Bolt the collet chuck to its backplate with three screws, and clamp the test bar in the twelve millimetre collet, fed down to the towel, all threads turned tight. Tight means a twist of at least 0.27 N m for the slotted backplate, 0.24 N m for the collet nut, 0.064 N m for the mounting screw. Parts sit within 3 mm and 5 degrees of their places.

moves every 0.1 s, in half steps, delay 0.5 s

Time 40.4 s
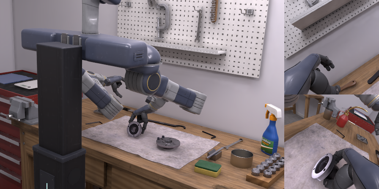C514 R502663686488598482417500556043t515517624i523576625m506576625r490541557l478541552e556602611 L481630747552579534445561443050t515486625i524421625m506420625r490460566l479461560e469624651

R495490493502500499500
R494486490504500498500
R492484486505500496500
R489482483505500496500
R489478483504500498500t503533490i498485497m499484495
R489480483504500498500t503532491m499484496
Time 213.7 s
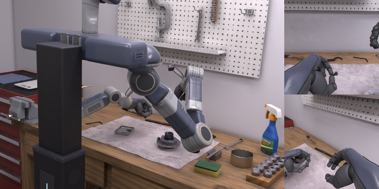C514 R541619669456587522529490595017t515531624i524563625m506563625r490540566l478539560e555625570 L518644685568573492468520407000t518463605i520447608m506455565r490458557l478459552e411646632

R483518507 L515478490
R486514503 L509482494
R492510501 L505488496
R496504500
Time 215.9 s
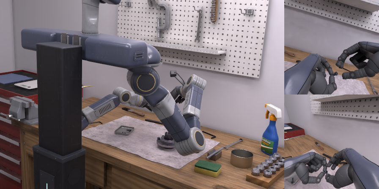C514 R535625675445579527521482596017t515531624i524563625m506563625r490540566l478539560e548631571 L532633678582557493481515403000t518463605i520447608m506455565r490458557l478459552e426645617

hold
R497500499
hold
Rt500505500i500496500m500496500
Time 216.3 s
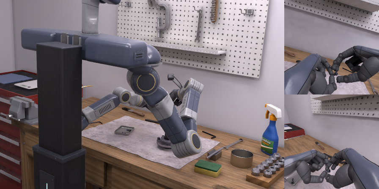C514 R533628676445579527521482596017t515531624i524563625m506563625r490540566l478539560e546633571 L532633679582557493481515403000t518463605i520447608m506455565r490458557l478459552e426645617

Ri500495500m500495500 Lt501498500r500499500
Rt500505500i500494500m500495500 Lt501499500i500503499m500500501r500499501l501500501
Rt500505500i500494500m500495500 Lm500501502r500500502l501501502
Rt500505500i500493500m500495500 Li500502499
Rt500502500i499493500m500497500 Lm500500502r500501502
Rt500504498i499497498m500498498l501500499
Rt501509497i499497498m500496498r500500497l501500498
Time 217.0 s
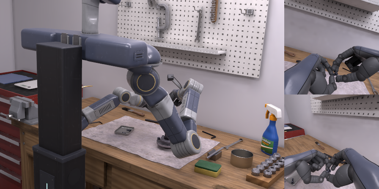C514 R533628676445579527521482596011t515534625i524561626m506560625r490540566l478539560e546633571 L532634679582557493481515403000t518463606i520448608m506455565r490458557l478459552e426645617

Ri500500499m500496498l501500497
Ri500499500m499495498r500500497
Rr500500497l500500498
Rt500507498i499498499r500500497l500500498
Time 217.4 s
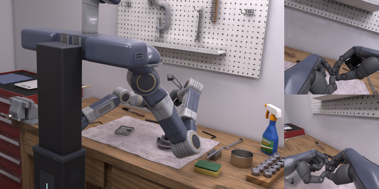C514 R533628676445579527521482596004t515537625i524555627m506556626r490540566l478539560e546633571 L532633679582557493481515403000t518464606i519448608m506456567r490459560l479460554e426645617

Rm500495498r500500497l500500498
Rt500506498r500501497l500501498 Li500502499
Rt500505498i500499500m500496498l500501498 Lt500499500i500501500
Rr499502499 Lt500501500i500499500
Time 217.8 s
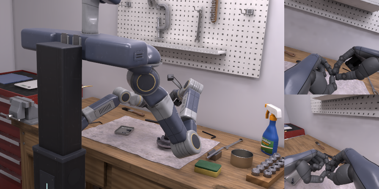C514 R533628676445579527521482596001t515539624i524554626m506556626r490540563l479540557e546633571 L532633679582557493481515403000t518463606i519448608m506456567r490459560l479460554e426645617

Lt500502500i500498500
Ri500500499r500500501 Lt500504501i500496500
Lt500505501i499495500
Lt500509500i499490499m500500502r500500502l500500502
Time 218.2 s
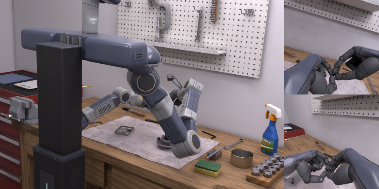C514 R533628676445579527521482596001t515538624i523553625m506556626r490541559l479540554e546633571 L532633679582557493481515403000t518463606i519448608m506456568r490459560l479460554e426645617

Lt500509500i499493499m500501504r500500503
Lt500508501r500499503
Lt500503500m500501503r500500502l500500502
Rt498505499i500499500l500500501 Lt500496499m500500502r500500502
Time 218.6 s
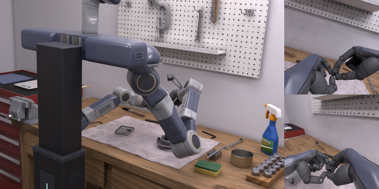C514 R533628676445579527521482596001t515538624i524553625m506556625r490541559l478541553e546633571 L532633679582557493481515403000t518466606i519444608m506456568r490459560l479460554e426645617

Lt500494500m500500502l500500502
Lr500501501
Lr500501501
Lt500498499r500501501l500501501
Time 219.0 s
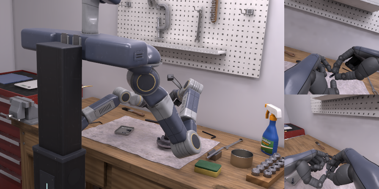C514 R533628676445579527521482596001t516539624i524554625m506556625r490541559l478541553e546633571 L532633678582557493481515403014t517475607i518437608m506457571r490459563l479460556e426645617

hold
Rm500495498 Lm500499501l501501501
Lt501499500
Rl501500499
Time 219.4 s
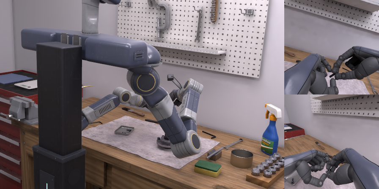C514 R533628676445579527521482596001t515539624i524554625m506556625r490541560l478541554e546633571 L532633678582557493481515403008t517470607i518436608m506457573r490460566l478460559e426645617

Rt499505498r500501499
Rm500494497 L493496499t501500500
L489492500
R497496499 L481486501
R501494497t499506498 L472482501t500501500
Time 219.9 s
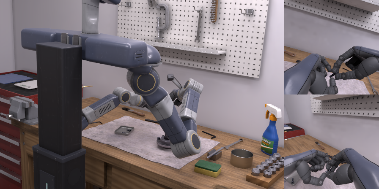C514 R533628676445579527521482596001t515539624i524554625m506556625r490541560l478541554e546633571 L532633679582557493481515403008t517469606i518436608m506456574r490460566l479461560e426645617

R504490494 L470482501
R506484493t499507498r499500499l500500499 L470482501
R508482493 L478486500
R508482493e514490497 L487490499
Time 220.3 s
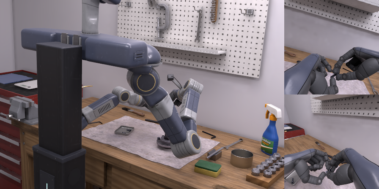C514 R533628676445579527521482596001t515538624i524554625m506556625r490542559l479541553e546633571 L530632679582557493481515403008t518469606i518436608m506456574r490460566l479461560e425645618

R506486493e512492497 L491496499
R505490496e506496500
Re504498498
hold
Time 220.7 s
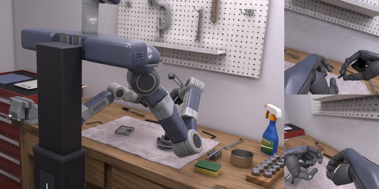C514 R535625675445579527521482596001t515539624i524554625m507556625r490542558l479541553e547632571 L525628679582557493481515403008t518470606i518436608m506456574r490460566l479461560e421646622

hold
hold
hold
Le511500485
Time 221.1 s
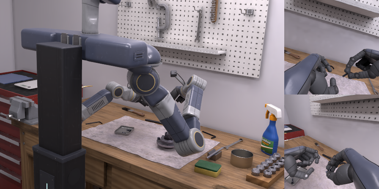C514 R536623674445579527521482596001t515539624i524554625m507556625r490542558l478541552e549631571 L523628679582557493481515403008t518470606i518436608m506456574r490460566l479461560e419646623

Le521498468
Le528494456
Le532488450
Le536484444
Le539480443
Le543478446
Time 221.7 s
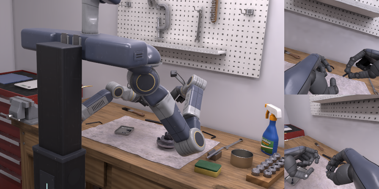C514 R536623674445579527521482596001t515539624i524554625m507556625r490542558l478541552e549631571 L523628680582557493481515403008t518470606i518436608m506456574r490460566l479461560e420646622

R497500497501500497500 L497500499502502499500e528486467
R495502493500496494500 L496502502504504500500
R493508488499490487500 L494504502510510503500
R488512481499484481500 L495506504517516504500
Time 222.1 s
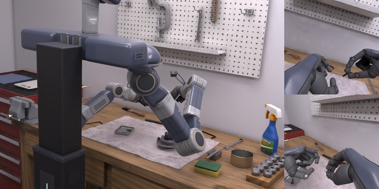C514 R536623674445579527521482596001t515539624i524554625m507556625r490542558l478541552e550630571 L523628679582557493481515403008t518470606i518436608m506456574r490460566l479461560e427644612

R486516476497480476500 L493508505522520506500
R487518473497478471500 L493510505525522507500
R486518471497478471500 L493510505526524507500
R485520469497476471500 L495510504526524505500
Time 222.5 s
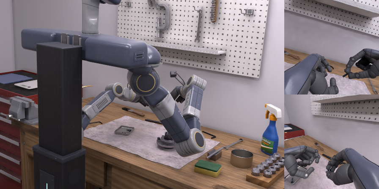C514 R536623674447580526520481596001t515539624i524554625m507556625r490542558l478541552e550631571 L524628679582557492479517404008t518470606i518436608m506456574r490460566l479461560e432641605

R485520469497476471500 L496508506526524505500
R485520469497476471500 L494510507526524507500
R485520469495476472500 L493510505526524507500
R485522469495476472500e510490487 L493510505525524507500
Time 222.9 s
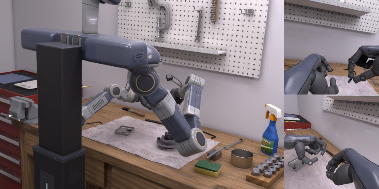C514 R535627668459589518502481598001t515539624i524554625m507556625r490542558l478541552e551630569 L523630680577563490465530411008t518470606i518436608m506456574r490460566l479461560e422645617

R485522469497478471500 L493512505525524507500
R485520469497478471500 L493512505526524507500
R486520471498478473500 L495510504526524507500
R487518473497478476500 L495508504526524507500
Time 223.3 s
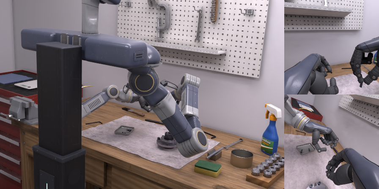C514 R533632662477597511481485597001t515539624i524554625m507556625r490542558l478541552e551629567 L522633682572568489447544427008t518470606i518436608m506456574r490460566l479461560e415646628

R489514479496484480500 L495510504525524507500
R492510486498490486500 L495510504524524505500
R494504491500494494500 L497510503526524505500
L495510504526524507500
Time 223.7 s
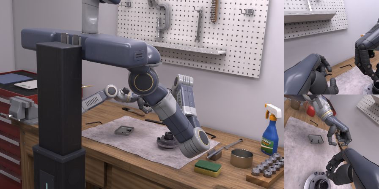C514 R531638655498600506462494592001t515539624i524554625m507556625r490542558l478541552e552628564 L521636683566574491433553448008t518470606i518436608m506456574r490460566l479461560e408645639

L494510502526524507500
R499500498 L496512502526524507500
L497510503525524507500
L495510504525524507500
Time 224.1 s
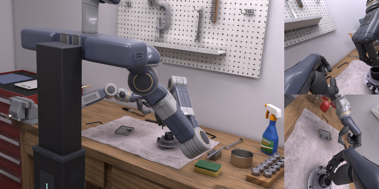C514 R529641650513599505450502587001t515539624i524554625m507556625r490542558l478541552e553628562 L520638685561579494423557473008t518470606i518436608m506456574r490460566l479461560e401640654

L495510504526524507500
L494510502526524507500
L494510502524522505500
L496510502522520506500e503478529
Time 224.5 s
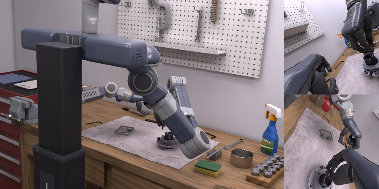C514 R529641650513599504449503586001t515539624i524554625m507556625r490542558l478541552e553628562 L519641686556583500417556499008t518470606i518436608m506456574r490460566l479461560e398634666

L496506502517516504500
L497504499512512504500
L497502499
hold
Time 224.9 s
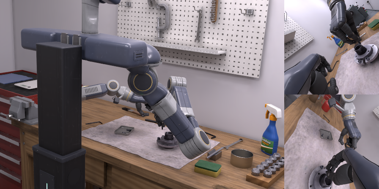C514 R529641650513599504449503586001t515539624i524554625m507556625r490542558l478541552e553628562 L518644688551585508417548528008t518470606i518436608m506456574r490460566l479461560e398627675

hold
hold
hold
hold
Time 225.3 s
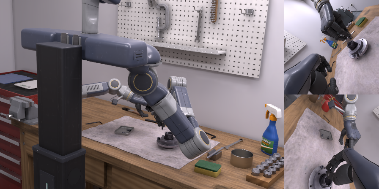C514 R529641650513599504449503586001t515539624i524554625m507556625r490542558l478541552e553628562 L518646688550586512419541542008t518470606i518436608m506456574r490460566l479461560e398625678

L501498497
hold
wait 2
L504498498502504499500
L510498498503510501500
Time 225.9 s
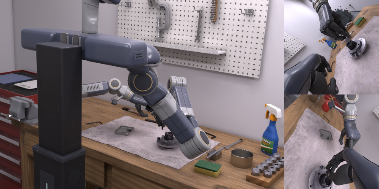C514 R529641650513599504449503586001t515539624i524554625m507556625r490542558l478541552e553628562 L518646688549586512419541542008t518470606i518436608m506456574r490460566l479461560e398625678

L520498496502516504500
L531496496503522503500
L537494496503528503500
L542494496503532503500
Rt500507497r500501499 L543494495505534502500
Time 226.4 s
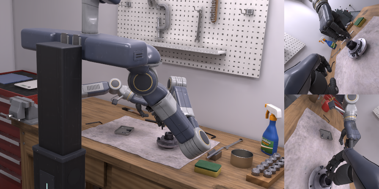C514 R529641650513599504449503586001t515539624i524554625m507556625r490542558l478541552e553628562 L518645688550586512420541544008t518470606i518436608m506456574r490460566l479461560e399624679

L543492495506534504500
L545492495506534504500
L545494495504534505500e584458520
L543494495503532503500e588454514
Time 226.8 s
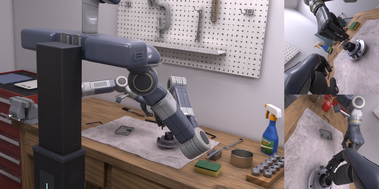C514 R529641650513599504449503586001t515539624i524554625m507556625r490542558l478541552e553628562 L525645688549587505427538557008t518470606i518436608m506456574r490460566l479461560e408620686

Rt499504499m499496498 L543492495505532502500
Rr500499501l500500501 L539492495505530502500
Rm500495498r500499502 L533494495503526503500
L522496495503518503500
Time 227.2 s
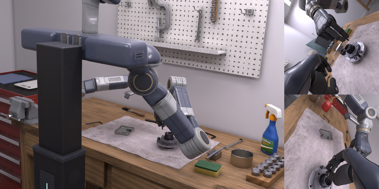C514 R529641650513599504449503586001t516539624i524554625m507556625r490543557l478541552e553628562 L535644687546588496444533576008t518470606i518436608m506456574r490460566l479461560e425613692

L514496497503510501500
hold
hold
L496498500500500500500
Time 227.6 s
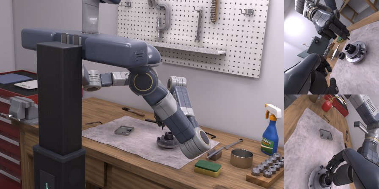C514 R529641650513599504449503586001t516539624i524554625m506556625r490542558l478541552e552628562 L544643686542590488464529588008t518470606i518436608m506456574r490460566l479461560e444604693

L497500499
hold
hold
R497506499
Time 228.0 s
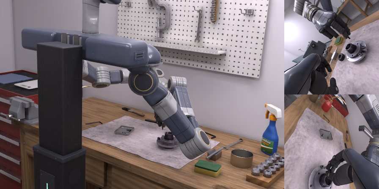C514 R529641650513599504449503586001t516538624i524554625m507555625r490542559l478541553e552628562 L548642685540590485472528592008t518470606i518436608m506456574r490460566l479461560e453599691

R497516499
R498524496
R498528496t498506498l501500501
R499530498
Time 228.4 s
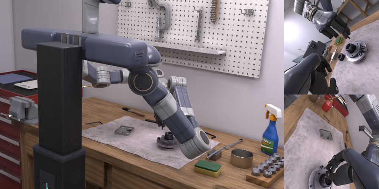C514 R529641650513599504449503586001t516538624i524554625m507555625r490542559l478541553e552628562 L548642685540590485472528592008t518470606i518436608m506456574r490460566l479461560e453599691

R497528499
R497524497
R497518497
R497510499
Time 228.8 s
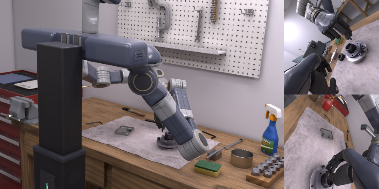C514 R529645650513599504449503586001t516538624i524554625m507555625r490542559l478541553e549630559 L548642685540591485472528592008t518470606i518436608m506456574r490460566l479461560e453599691

R499506498
R499504498
R497502499
R496502500l500500499
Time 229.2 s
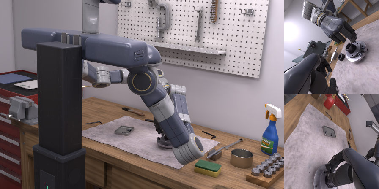C514 R529651650513599504449503586001t515538624i524554625m507556625r490542559l479541554e546632557 L548642685540591485472528592008t518470606i518436608m506456574r490460566l479461560e453599691

R495502498r500500499
R497502497t499507498
R499504498m499494497
Rt500507498
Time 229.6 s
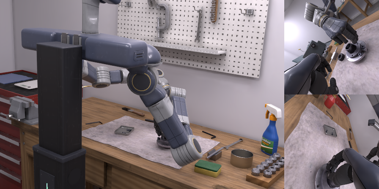C514 R529653649513599504449503586001t515538624i524554625m507556625r490542559l479541554e545633557 L548642685540591485472528592008t518470606i518436608m506456574r490460566l479461560e453599691

Rt502506498i498496499m500497499r500501499
Rt502504499m500499500
Ri499496499m500500501
R497500499t500503499r500500501
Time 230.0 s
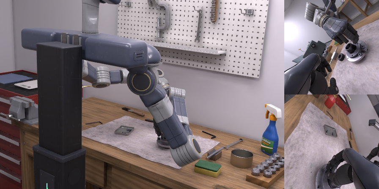C514 R529653649513599505449503586001t515539624i524554625m507556625r490542559l478541553e544633556 L548642685540590485472528592008t518470606i518436608m506456574r490460566l479461560e453599691

hold
Rr500499501l501500501
R499496498
R499490498e515492505
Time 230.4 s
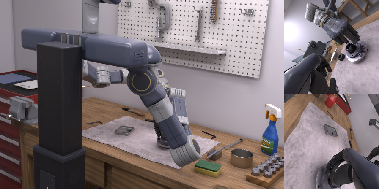C514 R529654649513599504449503586000t515540624i524556626m506553624r490542558l478541553e544633556 L548642685540591485472528592008t518470606i518436608m506456574r490460566l479461560e453599691

R497484499
R498478501
R498474501
R497474499
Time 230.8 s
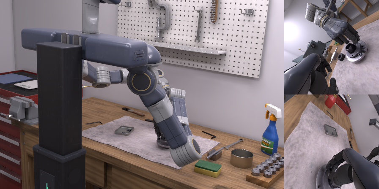C514 R529654649513599504449503586000t515540624i525555626m506553625r490542559l479541553e544633556 L548642685540591485472528592008t518470606i518436608m506456574r490460566l479461560e453599691

R496474500
R498472501
R498474501
R497476499
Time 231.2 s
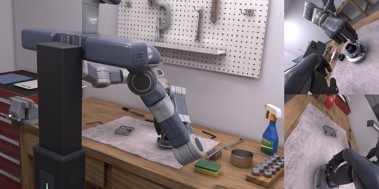C514 R529651650513599505449503586000t515540624i525555626m506553625r490541559l479541554e547632557 L548642685540591485472528592008t518470606i518436608m506456574r490460566l479461560e453599691

R499482498
R499490498
R497496499
hold
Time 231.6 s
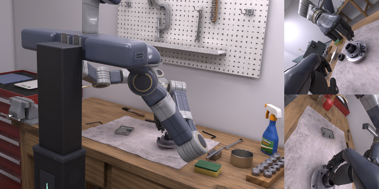C514 R529645650513599504449503586000t515540624i525555626m506553625r490541559l479541554e550630560 L548642685540591485472528592008t518470606i518436608m506456574r490460566l479461560e453599691

hold
R499508498
R499518498
R498530496
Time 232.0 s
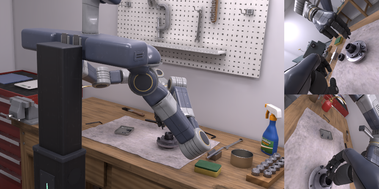C514 R529641650513599504449503586000t515540624i525555626m506553625r490541559l479541554e552628562 L548642685540591485472528592008t518470606i518436608m506456574r490460566l479461560e453599691

R500536496
R500534496
R498526496
R497516499
